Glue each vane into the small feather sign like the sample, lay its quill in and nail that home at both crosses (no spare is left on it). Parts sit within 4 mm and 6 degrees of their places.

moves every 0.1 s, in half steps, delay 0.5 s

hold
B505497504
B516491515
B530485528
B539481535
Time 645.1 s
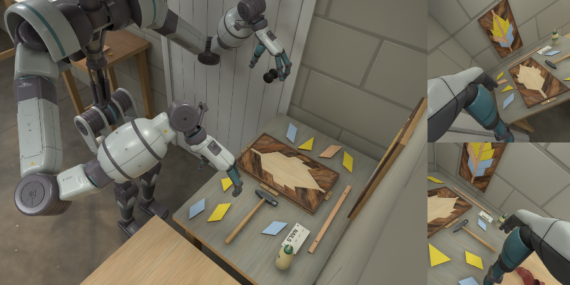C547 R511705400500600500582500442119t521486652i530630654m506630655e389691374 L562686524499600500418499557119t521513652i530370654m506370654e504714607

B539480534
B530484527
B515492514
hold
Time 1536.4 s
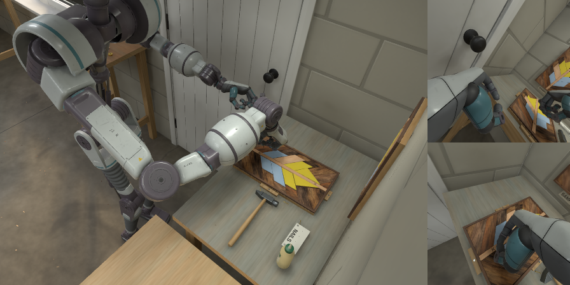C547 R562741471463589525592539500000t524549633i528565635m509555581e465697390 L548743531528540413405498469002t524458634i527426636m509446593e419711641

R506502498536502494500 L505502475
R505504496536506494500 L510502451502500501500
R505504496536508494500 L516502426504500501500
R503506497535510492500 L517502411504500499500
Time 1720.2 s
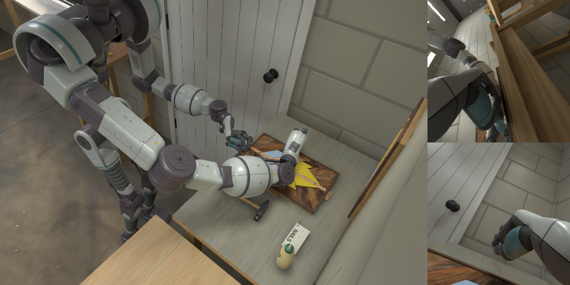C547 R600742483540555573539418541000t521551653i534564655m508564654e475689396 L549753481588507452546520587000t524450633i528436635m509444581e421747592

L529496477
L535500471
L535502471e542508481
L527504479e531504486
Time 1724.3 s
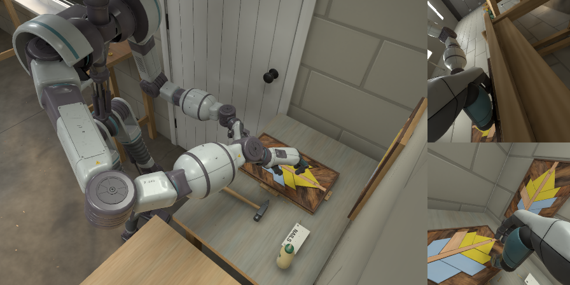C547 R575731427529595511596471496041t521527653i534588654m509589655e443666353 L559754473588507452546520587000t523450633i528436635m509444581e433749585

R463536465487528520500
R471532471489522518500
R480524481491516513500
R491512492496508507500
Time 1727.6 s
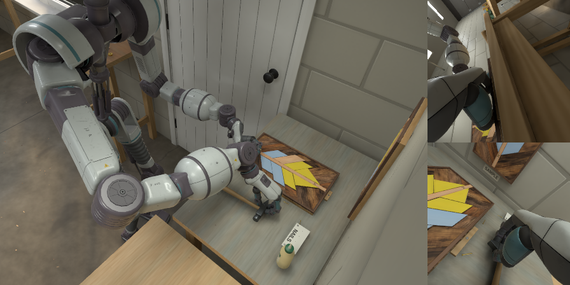C547 R557756408500600493582496443015t522540652i533575653m509577654e446674358 L559754473588507452546520587000t523450633i528436635m509444581e433749585

hold
hold
R500480500
R500458500e500476492
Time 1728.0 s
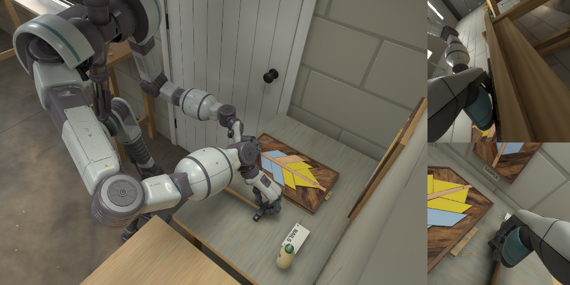C547 R557756408500600493582496444014t522541652i533575653m509576654e446674358 L559754473588507452546520587000t523450633i528436635m509444581e433749585

R501450498506498498500e492472486
R501458498515496500500e480478481
R496468495525492499500t501532487m499486493e465484475
R500466494530488497500
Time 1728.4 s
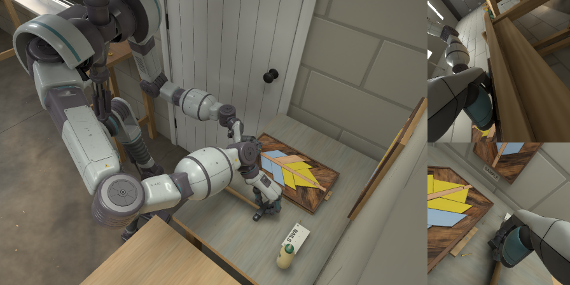C547 R557755408500600493582496444014t522540652i533575653m509576654e446674358 L559754473588507452546520587000t523450633i528436635m509444581e433749585

R500466492534488496500
R500466494535488498500
R499468496535488498500
R502470501534488496500t500532486
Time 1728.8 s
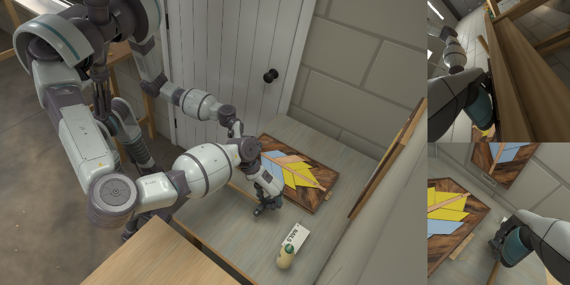C547 R557746408501600502584500446014t524540652i533574653m509574654e442669354 L559754473588507452546520587000t523450633i528436635m509444581e433749585

R502472506536488495500
R502470512537488497500e478494488
R500472515535488498500e483496492
R502474520534488496500t503532487i498488496m498484493e486504496
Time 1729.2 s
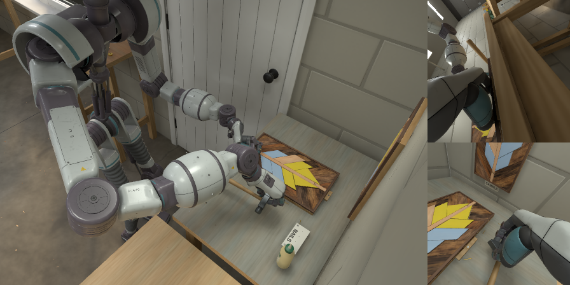C547 R557739408502597526589510456014t523540652i533574653m509575654e432667348 L559754473588507452546520587000t523450633i528436635m509444581e433749585

R503476524534488496500
R503478524535488498500
R505476524535488498500
R503480524535488498500
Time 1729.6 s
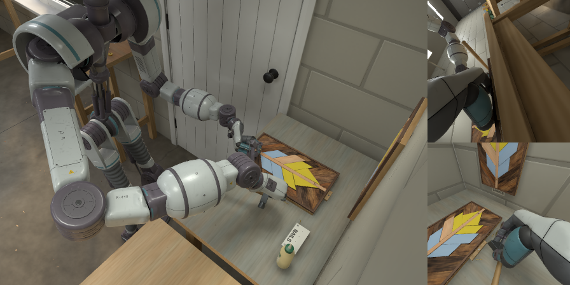C547 R557733411501587549593518468014t520540652i533573653m510576654e427666346 L559754473588507452546520587000t523450633i528436635m509444581e433749586

R504482526534488496500
R504482528534488496500
R505484530535488498500
R503486532535488498500e510552526
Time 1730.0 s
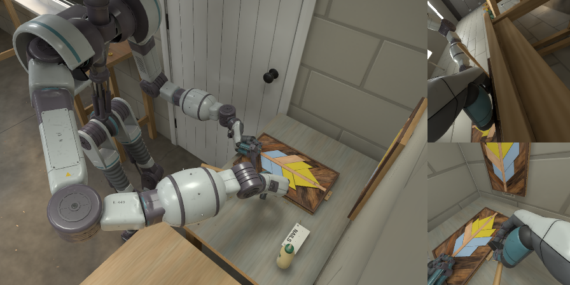C547 R557727418497572569596521481014t520540652i533573653m508576654e425670346 L559754473588507452546520587000t523450633i528436635m509444581e433749586

R505486544534488496500t505532487i499489496m499482492e515552531
R506484555534488496500e519554536
R506484569535488498500e526558545
R508488577535488498500e527560550
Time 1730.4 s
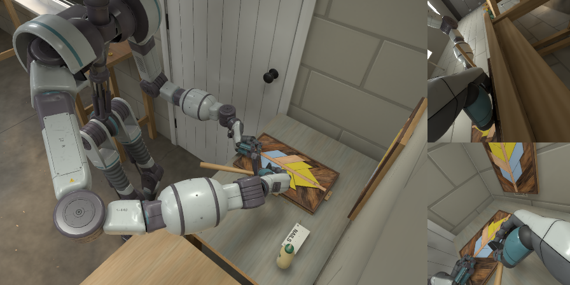C547 R558723424492553584598522496014t519540652i533573653m508576654e426681350 L559754473588508452546520587000t523450633i528436635m509444581e433749586

R508492583533488499500
R508496583533488499500
R508496583532488497500t507532487
R507496579532488497500
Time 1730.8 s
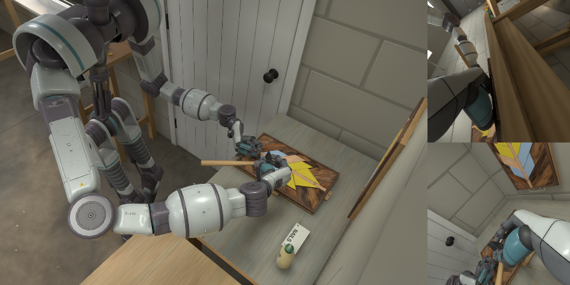C547 R558719436485531594598518510014t518540652i534572653m508577654e429692358 L559754473588507452546520587000t523450633i528436635m509444581e433749585

R507494565527490498500e527542555
R506496548519494501500e520526538
R503498524
R500500508502500501500
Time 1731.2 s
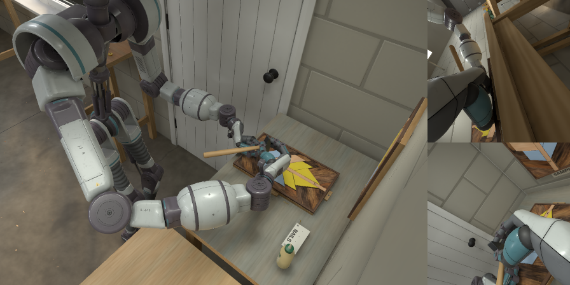C547 R559716454476508597597511523014t518540652i534572653m508577654e436706371 L559754473588508452546520587000t523450633i528436635m509444581e433749585

Rt508532487m499481491
hold
R500498500
R499482498502500499500
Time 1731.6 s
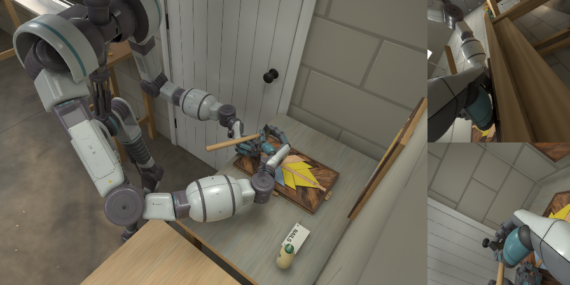C547 R560715465471494595595506530014t518540652i534572653m508577654e440713381 L559754473588507452546520587000t523450633i528436635m509444581e433749585

R498466494
R500450492503500497500
R500444492503502495500t509532487
R498454494503502495500e498488488
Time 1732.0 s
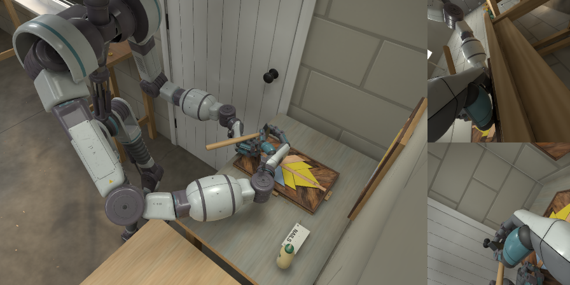C547 R560715465471494596595506529014t519540652i534572653m509577654e440713381 L559754473588507452546520587000t523450633i528436635m509444581e433749585

R499466496503500497500e502490491
R499482498
R501514504
R505614515e500542544
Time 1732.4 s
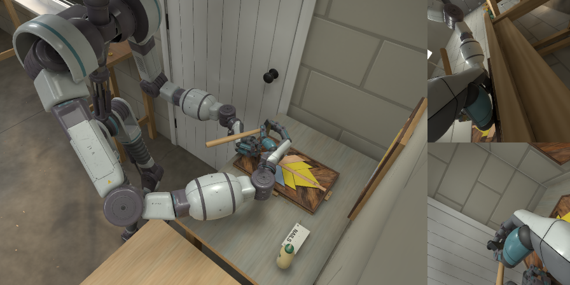C547 R560705463471493596596503529014t519540652i534573653m509577654e439712379 L559754473588507452546520587000t523450633i528436635m509444581e433749585

R507720531e508574589
R503714532e513568592
R501602518e510530547
R501472498e498488486
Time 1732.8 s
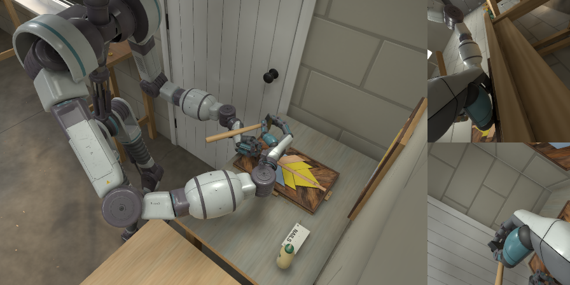C547 R560702463471492596596501529014t520540652i534573653m509577654e439711378 L559754473588507452546520587000t523450633i528436635m509444581e433749585

R493384483e483462436
R498352478e487452429
R498410486e496466457 Lt502498499
R498484499
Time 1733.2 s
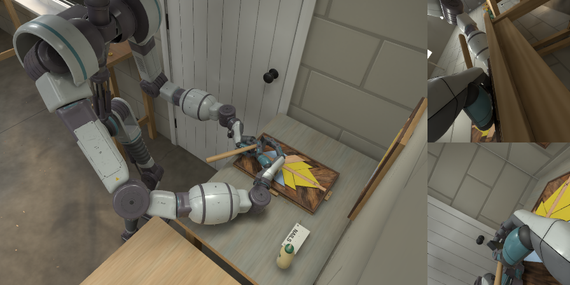C547 R561735467471491595596500529014t524541652i535575654m509576654e441722394 L559754473588507452546520587000t524450632i528436635m509444581e433749586

Lm500501501
Lm500501502
Lm500500501
R500496500t504531488i497487495
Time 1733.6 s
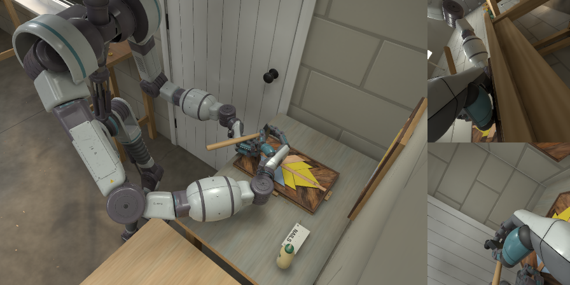C547 R560714465471493596596501529014t523541652i534574654m508577654e439715383 L559754473588507452546520587000t523450632i528436635m509444581e432749585

R500492500501500498500 Lm500500499
R500488500500502494500 Lm500500499
R500492500
R500510500
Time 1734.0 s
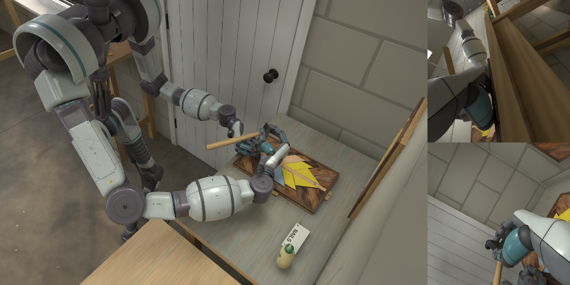C547 R560714465471492595596501529014t523541652i534574654m508577654e439715383 L559754473588508452545520587000t523450632i528436635m509445582e433749586

R502592512500500500500e505528538
R505678525e515552579
R505702532e524554595
R502554512e508516527
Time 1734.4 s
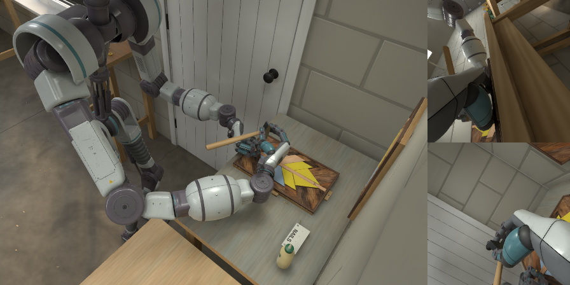C547 R560712465472493596596497528015t522540652i533574653m508577654e439716383 L559754473588508452546520587000t523450632i528436635m509445581e433749586

R495406489t493533487i497485495m499484493e481474443
R505502496500500500500 L504502499
Li501503498
L504500501500500500500
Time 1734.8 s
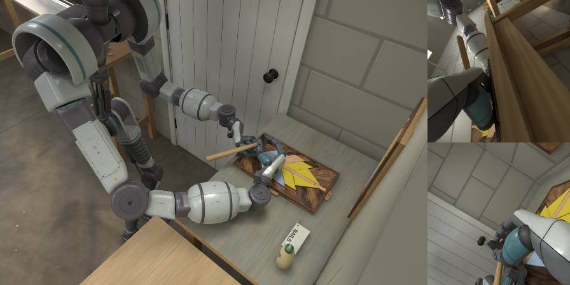C547 R561739468472491596596496528016t533540652i534576654m509576654e442724397 L559754473588508452545520587000t523450632i528436635m509445581e433749586

hold
hold
R503482497501500502500
R502462493
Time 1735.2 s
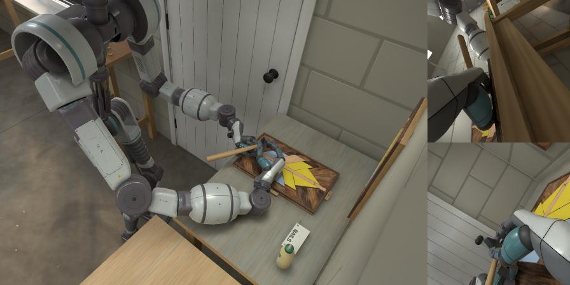C547 R561738467472491595596495528015t532540652i532576654m508576654e442724397 L559754473588508452546520587000t523450633i528436635m509445581e433749585

R503432489t497533486
R501420489m499481491e494474464
R499420490e493472462
R499430490t500533487e495476468
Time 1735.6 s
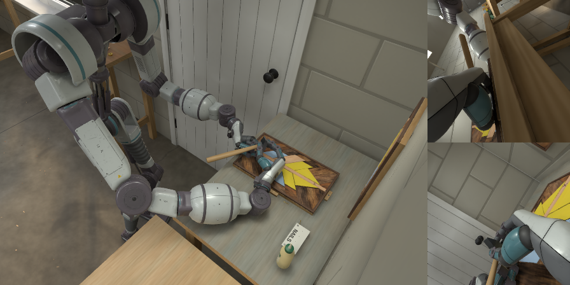C547 R561738467472491595596495528016t530540653i532576654m508576654e442724397 L559754473588508452545520587000t523450633i528436635m509445581e433749586

R498458492 L500502500t501499500i500503499
L500502500i500502499m500500502
R500502500t501533486 Lm500500503
hold
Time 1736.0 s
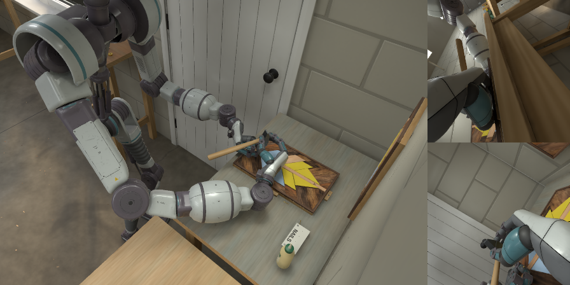C547 R561722465472491595596495528016t528540653i532576654m507578655e440720389 L559754473588508452545520587000t523450632i529436635m509445581e433749586

Lm500500502
hold
hold
R498504501t502533486
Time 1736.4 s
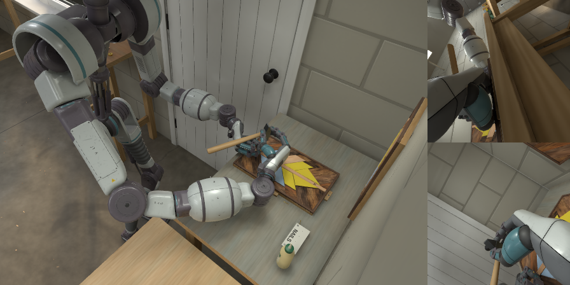C547 R561717464472491595596495528016t529540653i532576654m507577655e440718387 L559754473588508452546520587000t523450633i528436635m509445583e433749585

hold
R500502500
hold
hold
Li500501500
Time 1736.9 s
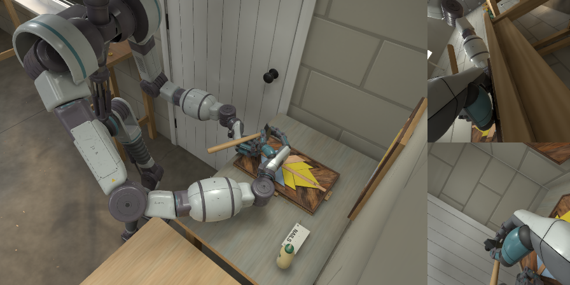C547 R561717464472491595596495528016t529540653i532576654m507577655e440718387 L559754473588507452546520587000t523450633i528436635m509445585e433749585

Rt503533486 Lt501500500i500501500
Lt500501500i500499500
hold
Lt500502500i500498500
Lt500502500i500498500
Lt500506500i499495500
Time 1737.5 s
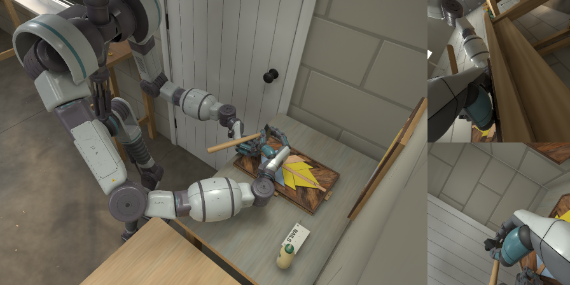C547 R561717464472491595596495528016t530540653i532576654m507577655e440718387 L559754473588507452546520587000t523450633i528436635m509445585e433749585

Lt501511501i498490500m500501504
Lt502514501i499490500m500501506
Lt502513501m500500503
Lt503509500m500500504
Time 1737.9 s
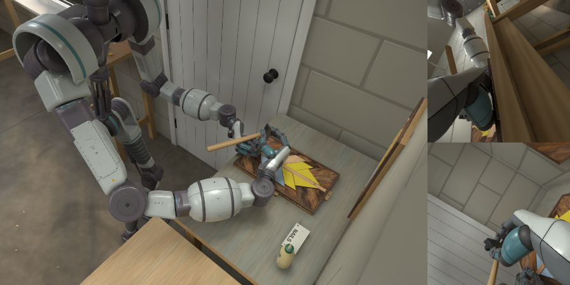C547 R561717464472491595596495528016t531540653i532576654m507576654e440718387 L559754473588507452546520587000t523451633i528434636m509445585e433749585

hold
R500500500 Lt503502501
Lt503501501
Rt503533486 Lt503500500
